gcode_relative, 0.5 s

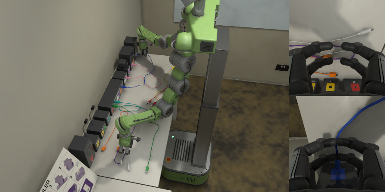R 496 -519 885, -7 0 -100, 1 100 0, 0, tips 19 -7 131, 18 6 131, -18 8 130, -18 -8 130. L 349 525 925, 0 0 -100, 0 100 0, 14, tips 19 15 130, 18 -15 130, -18 -16 130, -18 15 130. Base. Camera -20 1357 2249, 20 -69 -70, -97 -24 -4

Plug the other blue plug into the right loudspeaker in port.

T1 G91 G1 X14.1 Y0.4 Z2.4
T1 M100 (thumb) 0.0 4.7 -4.6
T1 M100 (index) 0.0 -7.5 -7.6
T1 M100 (middle) 0.0 -7.0 -7.1
T1 M100 (ring) 0.0 7.6 -7.1
T2 G91 G1 X0.0 Y0.0 Z0.0 A0.0 B0.0 C0.0 S14.3
M100 (base) -0.3 0.0 -0.1
